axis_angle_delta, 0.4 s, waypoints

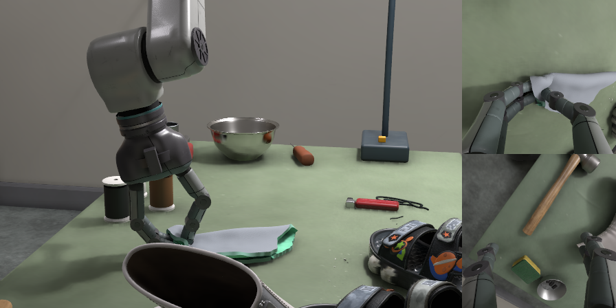R 677 35 144, 0 0 -100, 0 100 0, 126, tips 0 -75 146, 12 74 147, -12 74 147. L 289 519 23, 11 22 -97, 44 86 25, 8, tips 0 12 144, 12 -14 146, -12 -13 146. Camera 1051 92 367, -80 54 -26, 56 83 0

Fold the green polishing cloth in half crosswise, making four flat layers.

right position: 0.0 0.0 0.0; rotation: 0.69 -0.71 -0.13 0.1
left position: 0.8 1.9 4.4; rotation: -0.88 0.47 0.00 10.0; gripper: 0.0; thumb: 0.0 -0.6 -0.2; index: 0.0 0.6 -0.2; middle: 0.0 0.4 -0.2
